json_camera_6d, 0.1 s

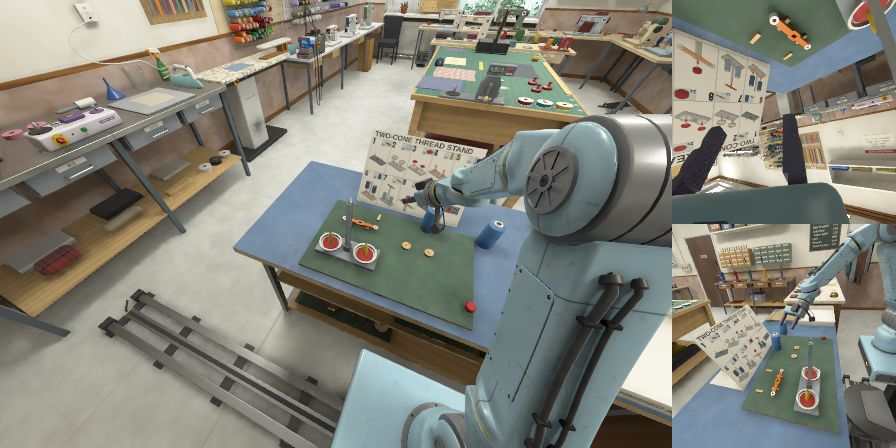R 213 -72 665, -43 6 90, -82 39 -42, 65. Base. Head 23 48. Camera 675, 0 -67 -74
{"arm": {"position": [0.213, -0.072, 0.665], "rotation": [0.378, 0.917, 0.125, -0.819, 0.394, -0.417], "gripper": 0.065}, "base": [0.000, 0.000, 0.000], "head": [0.404, 0.833]}

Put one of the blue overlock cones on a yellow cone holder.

{"arm": {"position": [0.258, -0.064, 0.698], "rotation": [0.282, 0.959, 0.029, -0.916, 0.278, -0.288], "gripper": 0.072}, "base": [0.000, 0.000, 0.000], "head": [0.403, 0.833]}
